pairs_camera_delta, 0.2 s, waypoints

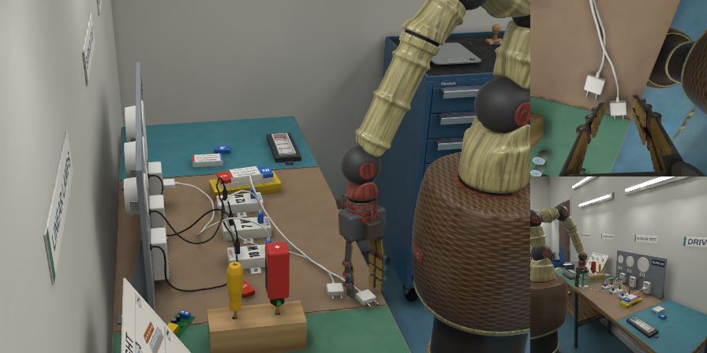R 216 235 1604, 7 94 35, 89 -21 41, 54. Base. Camera 982, 0 -89 -46

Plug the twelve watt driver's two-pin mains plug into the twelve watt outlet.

position x=+0 y=+9 z=+4 rotation rx=-0.1 ry=+0.0 rz=+0.0 grip=-12 | base forward=+0 left=+0 turn_left=+0.0
